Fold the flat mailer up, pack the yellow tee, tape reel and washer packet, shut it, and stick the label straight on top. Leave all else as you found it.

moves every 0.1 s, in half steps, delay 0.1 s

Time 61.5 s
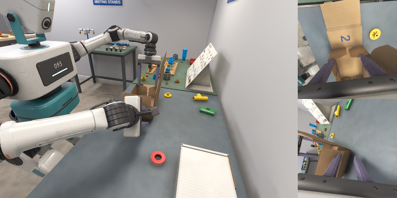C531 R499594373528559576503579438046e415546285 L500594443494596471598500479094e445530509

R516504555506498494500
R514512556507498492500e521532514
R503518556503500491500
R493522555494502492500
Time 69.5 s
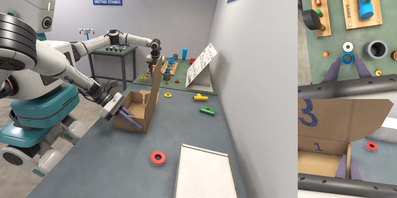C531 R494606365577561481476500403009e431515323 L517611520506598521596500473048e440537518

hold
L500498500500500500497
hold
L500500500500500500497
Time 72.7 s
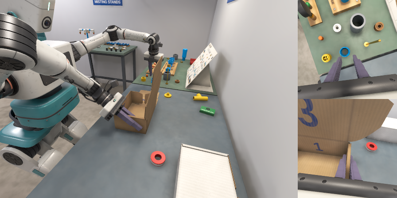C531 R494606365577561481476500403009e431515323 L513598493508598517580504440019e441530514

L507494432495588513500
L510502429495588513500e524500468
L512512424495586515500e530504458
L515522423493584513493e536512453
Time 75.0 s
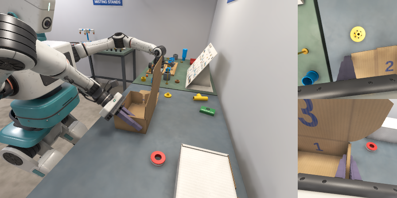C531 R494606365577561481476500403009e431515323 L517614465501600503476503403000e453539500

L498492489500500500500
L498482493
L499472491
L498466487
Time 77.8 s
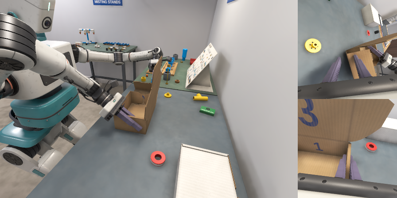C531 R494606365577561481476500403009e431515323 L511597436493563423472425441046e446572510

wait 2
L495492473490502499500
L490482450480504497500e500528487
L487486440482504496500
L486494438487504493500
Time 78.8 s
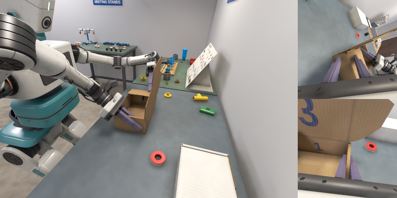C531 R494606365577561481476500403009e431515323 L505595418497555417464422449047e444578510

L496522488569472455500
L501522492573464452500
L506522494571456449500
L511522498562454446496
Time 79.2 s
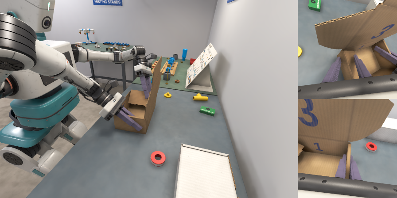C531 R494606365577561481476500403009e431515323 L504600415537583458462472412046e450566506

L517518500530468445500
L518516504500488451476
L512518513491498465500
L506520513495502479490
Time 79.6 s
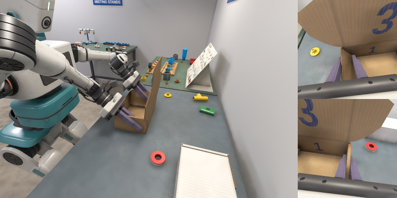C531 R494606365577561481476500403009e431515323 L507603416572567482476500403025e451569503

L505518515499500491490
L506516513500500500490
L505516510501500503492
L504514506
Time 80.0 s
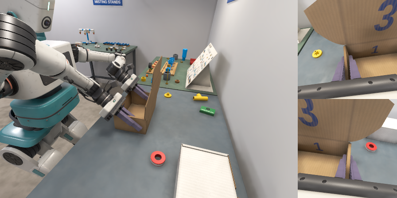C531 R494606365577561481476500403009e431515323 L507604418577560480475500403010e449571506

hold
hold
L503522503501500504497
L504530501
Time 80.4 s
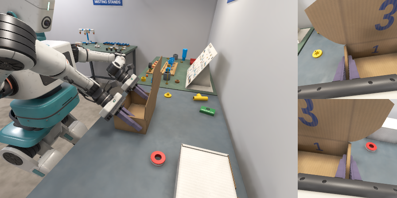C531 R494606365577561481476500403009e431515323 L507604418578560480475500403009e449571506

L504540501
L502550501502500505500
L502552501
L500558500
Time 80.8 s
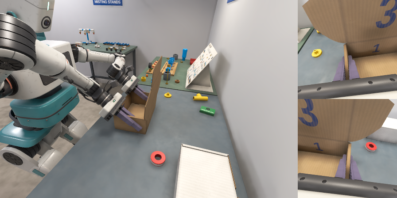C531 R494606365577561481476500403009e432515323 L507607418578559480476500403009e449572506

L502564501
L502568501
L504560501499500502505
hold
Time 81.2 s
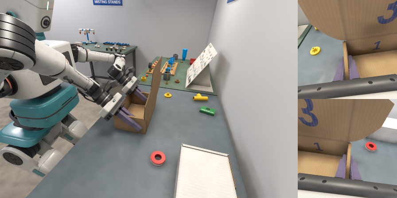C531 R494606365577561481476500403009e432515323 L506609418574564481475500403010e449572505

hold
hold
hold
R504502501500500500521 L511530500497500490521
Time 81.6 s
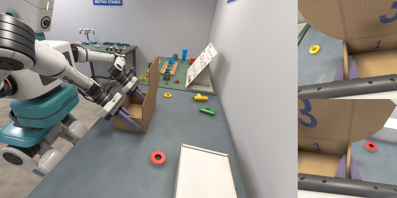C531 R494606365576561481476500403009e432515323 L506610418574565482475500403009e449572505

R505502498 L509512499
L513488500
R503498497501500504500 L510468501497498490500
R489476500505502523500e476492460 L496450505504498512500e512474491
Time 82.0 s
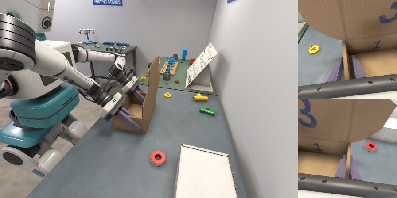C531 R494607364576562481476500403017e431515322 L506609418573565481475500403030e450571505

R473448503510502542500e456476440 L477436511510498538500
R464436504515500552500e451468448 L465434509512500551500
R460438511515498554517e463478466 L463434514511498553507
R444450525512494549500 L469442540506482543500
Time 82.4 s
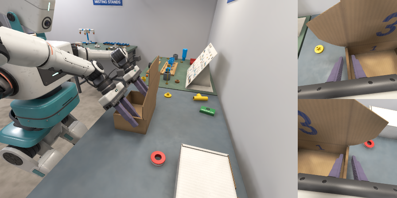C531 R488595365553584486475500403040e422510311 L501595420552584487476500403030e455558499

R428460534509492541525e494498494 L476452568498466529517e491444518
R415468542506488536500e495492502 L482458591496452518500e472434549
R414476544506488532500e495490507 L487462602495446513526e462436559
R447486528504492518500 L492474605493446513500e458458557
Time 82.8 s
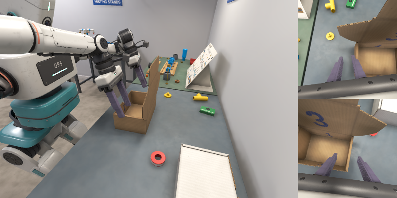C531 R472587373526596495483500402072e420508311 L496585436536593498504496400030e450545507

R482498508502498507500 L496484607494450511535e454470558
L499492610494452511500e456484552
L501494611494452511513
L501496609496452511500
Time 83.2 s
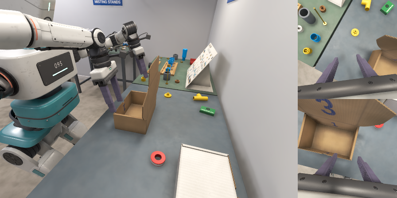C531 R467586375521598497484500401072e420508311 L495581460527596505542493410074e440542519

L501498609496454511509
L503496611497454509500e463498533
L503496611497452509510e465488528
L501496611496452511500
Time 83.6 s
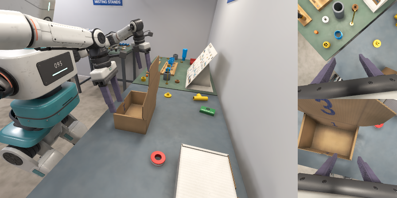C531 R468586375521598497484500401072e420508311 L496580484516598509572494431093e433542526

L501498609494454511509
L501498611497454509500
L501496603497456508500
R500500500 L501498562499474504500
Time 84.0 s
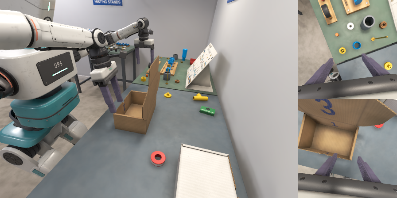C531 R468586375521598497484500401072e420508311 L496579508505600508592499461103e429542529

L500500519501492503500
R500500500 L500500500
hold
hold
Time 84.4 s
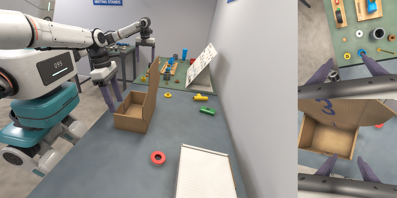C531 R468586375521598497484500401072e420508311 L496579514502600508595501468103e429542529

hold
hold
R499500502
hold
hold
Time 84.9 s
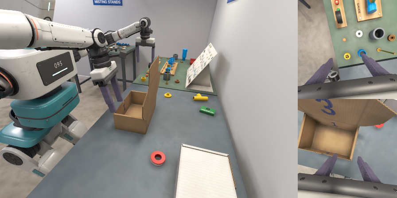C531 R467586376521598497484500401072e420508311 L496579514502600508595501468103e429542529

hold
B502500496
B507500485
B515500470
R501502498 L503500497500500500500 B523499456
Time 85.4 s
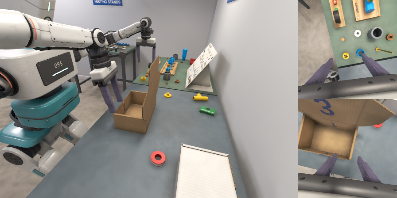C531 R468585372521598496481500402072e419508309 L501579509503600508594500465103e437542525

R501502496 B530498444
R499500496 L503500497 B534498435
B536498431
B536498431
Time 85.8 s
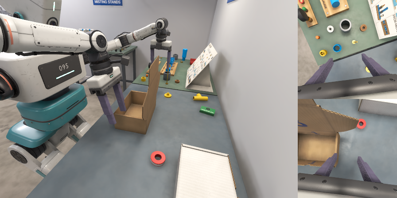C531 R473586351520598493464500407072e413508296 L530579480504600507586500449103e473542506

L500500500 B534498435
B530498442
B524499453
R499500502 B516499467
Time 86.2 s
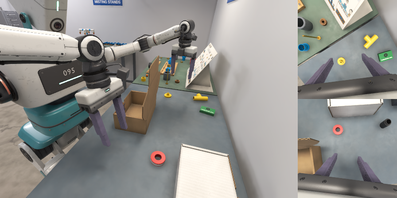C531 R475586328518598489447500415072e405508286 L555579443505600507574501433103e502542481

L498500506 B508499483
R501498503
R501498503 L499498504
hold
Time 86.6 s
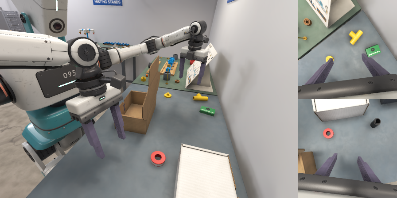C531 R474586323517598488443500418072e404508285 L560579435506600507571501430103e505542477

L500500500
hold
hold
R520470505501494503500 L539520503496466501500
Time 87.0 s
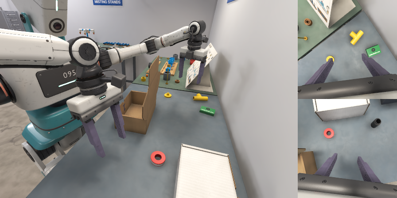C531 R474586323517598488443500418072e404508285 L559579435506600506571500430103e505542478

R543446509502488505500 L578538509491432501500
R565462515502482507500 L586538510492426504500
R576490519501478509500 L580524508492430504500
R586500520503476510500 L568536505493440502500
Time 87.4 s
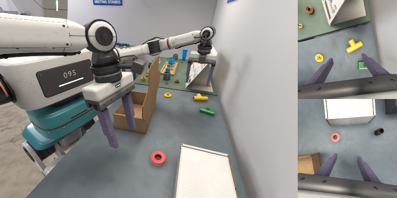C531 R487578326513599492454499411072e414510291 L576586437501600502597500474103e511542465

R599500521506472508500 L553570506497452501500
R591516520504474508500 L536570507500468500500
R569546514502480505500e560540545 L516536502
R545574510501488503500 L504506499
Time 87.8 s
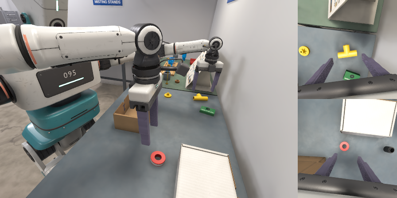C531 R505583330507600497472499404072e431519303 L584598438499600500600501499103e514545457

R530594504502492501500
R518580502
R508538501
R502506501
